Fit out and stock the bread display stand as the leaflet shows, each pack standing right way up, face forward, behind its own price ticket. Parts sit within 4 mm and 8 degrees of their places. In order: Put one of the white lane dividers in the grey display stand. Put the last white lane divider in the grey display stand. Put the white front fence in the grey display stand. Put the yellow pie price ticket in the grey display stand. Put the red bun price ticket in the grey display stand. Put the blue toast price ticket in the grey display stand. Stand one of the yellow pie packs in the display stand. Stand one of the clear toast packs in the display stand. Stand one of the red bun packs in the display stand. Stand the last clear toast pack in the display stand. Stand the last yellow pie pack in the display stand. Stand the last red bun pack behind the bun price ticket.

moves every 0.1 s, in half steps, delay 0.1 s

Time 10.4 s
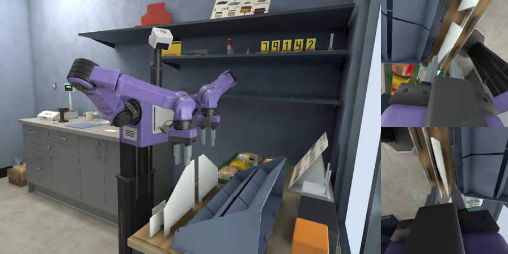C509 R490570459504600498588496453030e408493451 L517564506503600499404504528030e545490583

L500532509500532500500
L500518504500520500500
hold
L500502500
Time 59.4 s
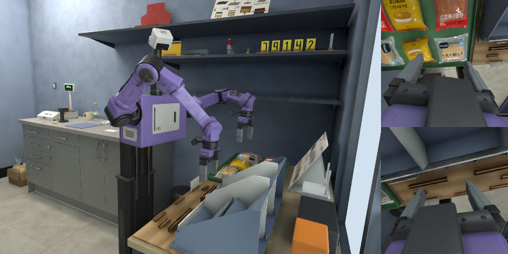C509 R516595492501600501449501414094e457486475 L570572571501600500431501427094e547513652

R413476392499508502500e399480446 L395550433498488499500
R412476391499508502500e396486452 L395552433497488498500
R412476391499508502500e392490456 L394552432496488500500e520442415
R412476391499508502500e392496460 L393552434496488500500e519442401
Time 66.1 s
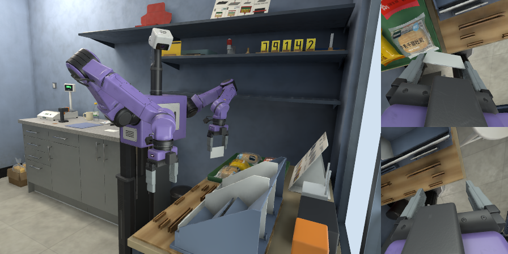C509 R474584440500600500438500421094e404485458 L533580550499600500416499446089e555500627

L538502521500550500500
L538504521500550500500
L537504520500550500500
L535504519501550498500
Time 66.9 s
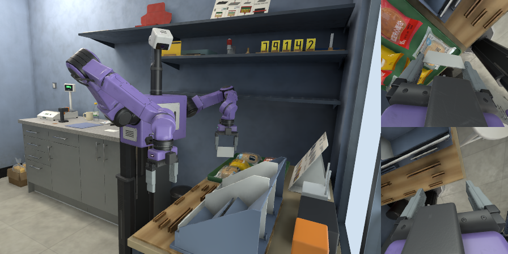C509 R474584440500600500438500421094e405485458 L545581556500600500400500501089e555510638

L533508514501552498500
L534508512501552498500
L533508511501550498500
L534508510502550497500
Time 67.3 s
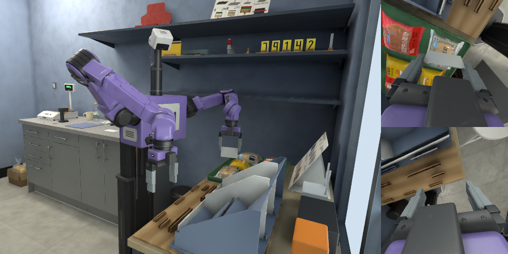C509 R474584440500600500438500421094e404485458 L551583559501600501405500530089e555514641

L534508510502550497500
L532510509502550497500
L530510508502550497500
L531512506502550497500
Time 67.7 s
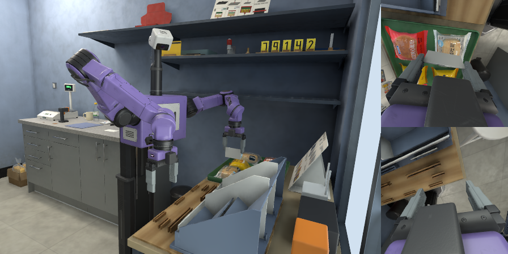C509 R474584440500600500438500421094e404485458 L556584560503600501417501556089e554516642

L532510504502552497500
L530512503500552496500
L529512502501550494500
L529514502501550494500
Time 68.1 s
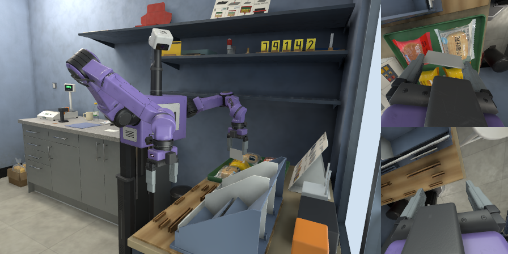C509 R474584440500600500438500421094e404485458 L561586561505600501437502578089e555518643

L530512500501550494500
L528514499503550495500e503514504
L529514498501550494500e503516499
L527514497501550494500e503518499
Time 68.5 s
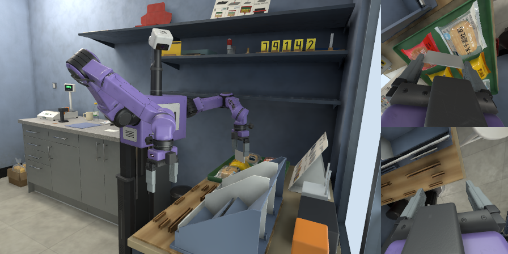C509 R474584440500600500438500421094e404485458 L566588561508600500462503592089e555520643

L527514497501550494500e501514503
L526514498501550494500
L526514498501550494500
L527514497501550494500
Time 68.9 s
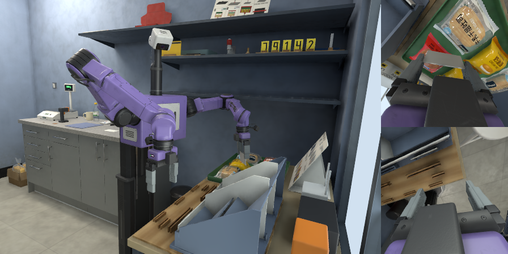C509 R474584440500600500438500421094e404485458 L571591560511599499490503599089e555522644

L527514497501550494500
L527516497501550494500
L527514497501548494500
L522512498502542497500
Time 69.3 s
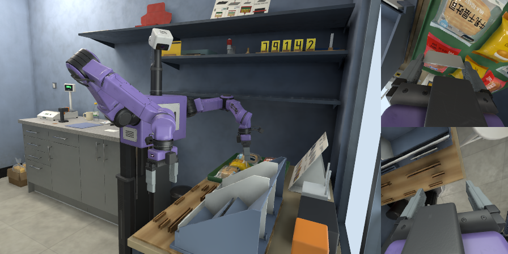C509 R474584440500600500438500421094e404485458 L575593560514599496518502598089e555524644

L517508498502534497500
L510506499
hold
hold
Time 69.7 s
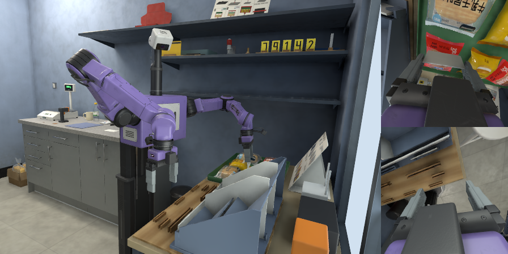C509 R474584440500600500438500421094e404485458 L578595559515599494538500592089e555524644

hold
hold
L496520511499504497500
L492542523498506495500
L489562533497508494500
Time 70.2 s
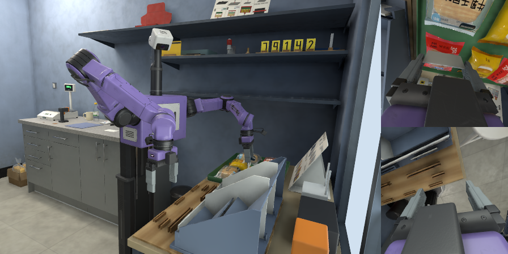C509 R474584440500600500438500421094e404485458 L578595560515599494539500592089e555525644

L487570536495508493500
L488566530492506489500
L488558521493504484500
L490552510492502482500
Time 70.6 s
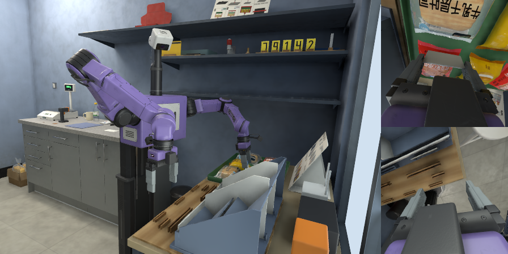C509 R474584440500600500438500421094e404485458 L577606565519598491543500590089e552529650

L491546504490500481500
L492542502490500481500
L495532502491500483500
L496526503491500483500
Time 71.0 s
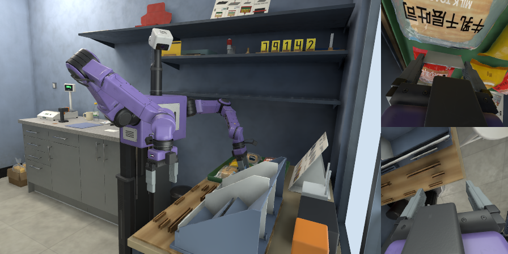C509 R474584440500600500438500421094e404485458 L576614566529595486544500590089e550532652

L500518500490500481500
L503514499489500475500
L506510497485500469500
L509506496483500468500
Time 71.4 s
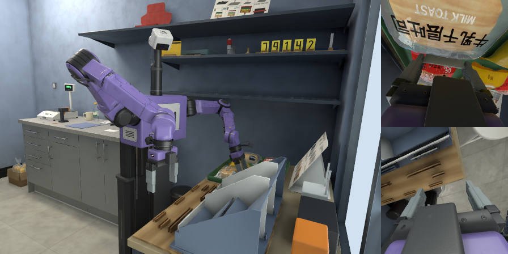C509 R474584440500600500438500421094e404485458 L575618566539590481544500590089e549534653

L510506494484500471500
L516504493489500478500
L519504490
L516502493497500494500
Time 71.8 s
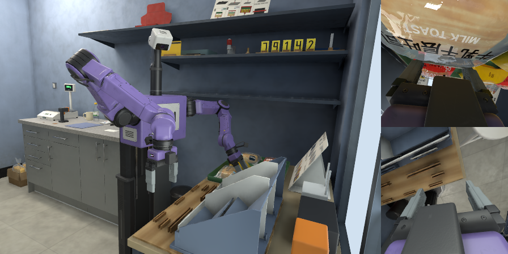C509 R474584440500600500438500421094e404485458 L577619566553580474544500590089e549535654

hold
L505502498
hold
hold
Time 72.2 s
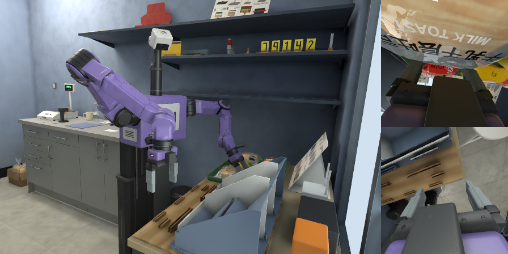C509 R474584440500600500438500421094e404485458 L578619565556578473544500590089e549535653

L505490498
L509478496
L512466495
L513462493
L517468491
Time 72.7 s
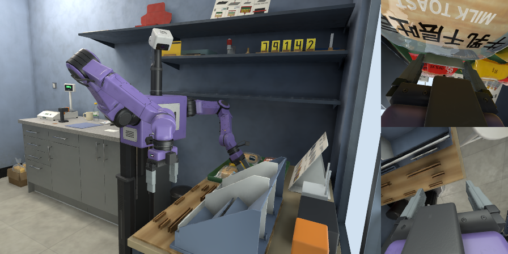C509 R474584440500600500438500421094e404485458 L580615564555579473544500590089e549535654

L523478488
L527488485
L527492485
L519494490
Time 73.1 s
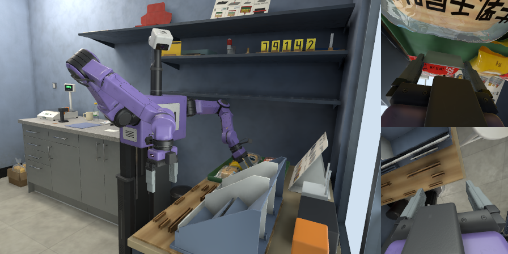C509 R474584440500600500438500421094e404485458 L583612562556579473544500590089e549534654

hold
hold
L503500499
hold
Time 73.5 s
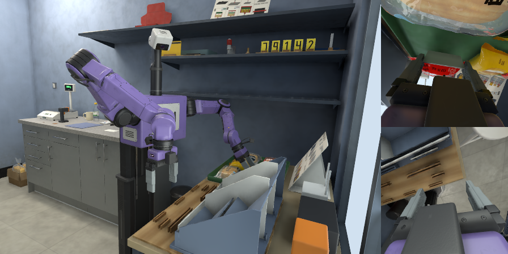C509 R474584440500600500438500421094e404485458 L585611562555579473544501590089e550533653

hold
hold
hold
hold
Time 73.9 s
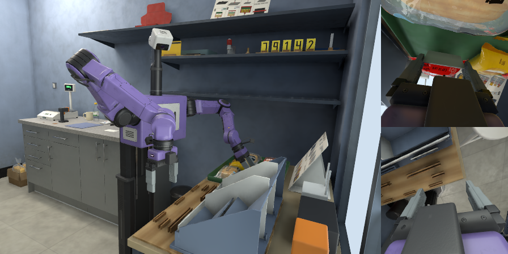C509 R474584440500600500438500421094e404485458 L585611561555579472544501590089e550533653

hold
hold
hold
hold
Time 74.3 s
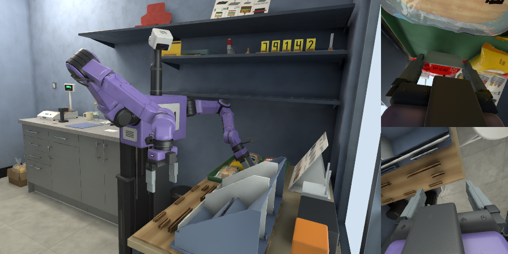C509 R474584440500600500438500421094e404485458 L585611561555579472544501590089e550533653

hold
hold
hold
hold
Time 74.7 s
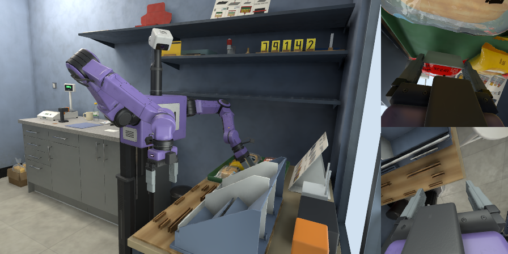C509 R474584440500600500438500421094e404485458 L585611561555579472544501590089e550533653

hold
hold
hold
hold
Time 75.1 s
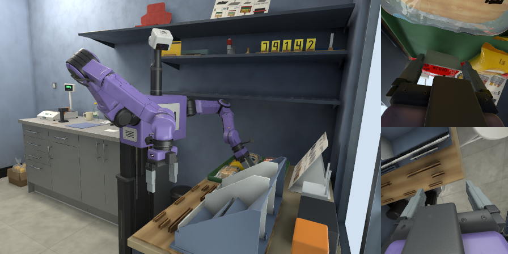C509 R474584440500600500438500421094e404485458 L585611561556579473544500590089e550533653

hold
hold
hold
hold
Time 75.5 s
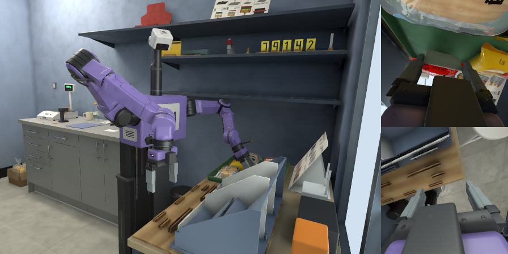C509 R474584440500600500438500421094e404485458 L585611562556579473544500590089e550533653

hold
hold
hold
hold
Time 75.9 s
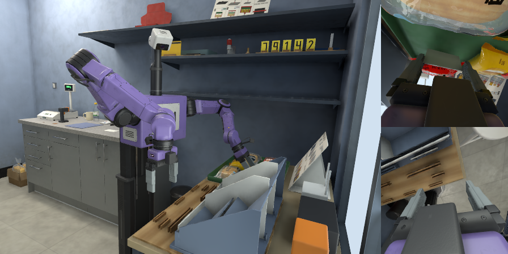C509 R474584440500600500438500421094e404485458 L585611562556579473544500590089e550533653

hold
hold
hold
hold
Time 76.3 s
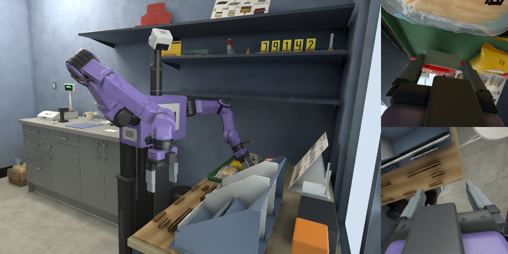C509 R474584440500600500438500421094e404485458 L585611562556578473544501590089e550533653

hold
hold
hold
hold
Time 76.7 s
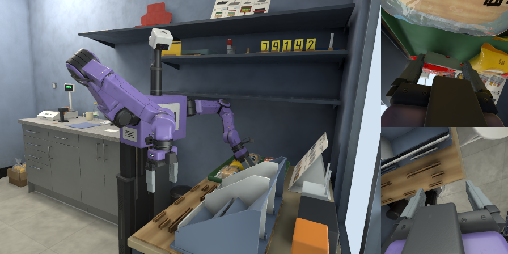C509 R474584440500600500438500421094e404485458 L585611562556578473544500590089e550533653

hold
hold
hold
hold
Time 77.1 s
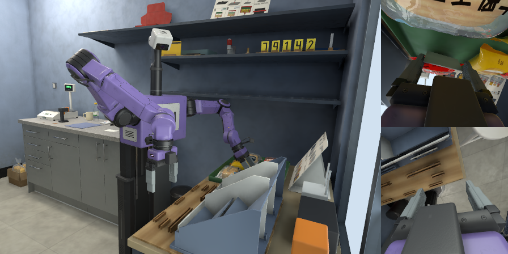C509 R474584440500600500438500421094e404485458 L585611562556578473544500590089e550533653

hold
L491508504
L481512510
L473518515
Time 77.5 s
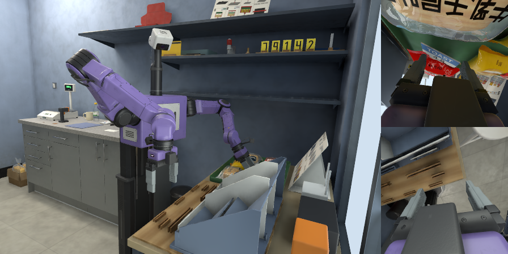C509 R474584440500600500438500421094e404485458 L584612562556578473544500590080e550533653

L477516512
L484510507
hold
hold
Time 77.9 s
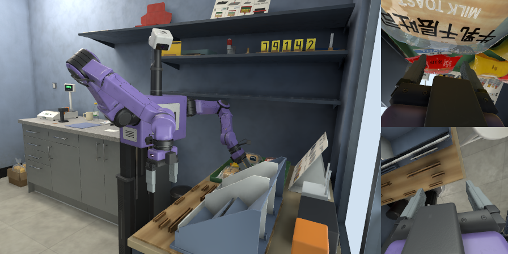C509 R474584440500600500438500421094e404485458 L581614564556578473544500590080e549534654

hold
hold
hold
hold
